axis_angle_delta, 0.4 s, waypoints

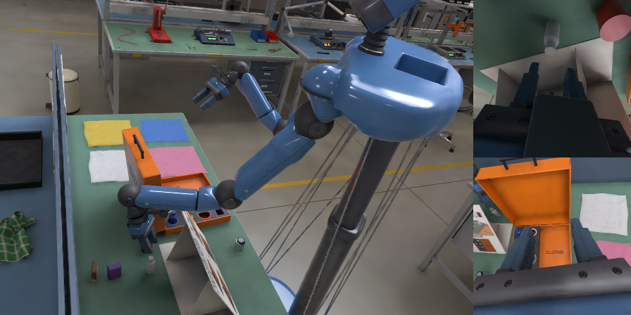R 609 -36 1251, 35 71 -61, 90 -44 1, 53. L 431 453 934, -34 -13 -93, 35 -94 1, 38. Base. Camera -118 1185 1978, 32 -76 -56, -85 -49 18

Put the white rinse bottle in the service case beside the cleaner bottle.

right position: 0.0 0.0 0.0
left position: -0.4 0.5 -1.4; rotation: -0.23 0.93 0.30 3.9
base: 0.0 0.0 0.0
